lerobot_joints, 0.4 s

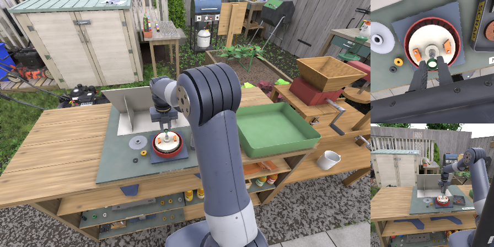R joints -13 38 74 0 69 13, 548 111 147, -1 0 -100, -1 -100 0, 21. Torso joints 531. Base. Camera 22 136 690, 70 -15 -70, -22 -98 0
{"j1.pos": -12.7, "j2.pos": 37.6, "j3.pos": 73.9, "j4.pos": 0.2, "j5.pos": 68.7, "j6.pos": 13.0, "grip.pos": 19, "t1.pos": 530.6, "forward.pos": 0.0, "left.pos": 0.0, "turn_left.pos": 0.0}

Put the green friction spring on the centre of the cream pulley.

{"j1.pos": -12.7, "j2.pos": 37.9, "j3.pos": 74.2, "j4.pos": 0.1, "j5.pos": 68.1, "j6.pos": 13.0, "grip.pos": 0, "t1.pos": 530.7, "forward.pos": 0.0, "left.pos": -0.2, "turn_left.pos": 0.0}
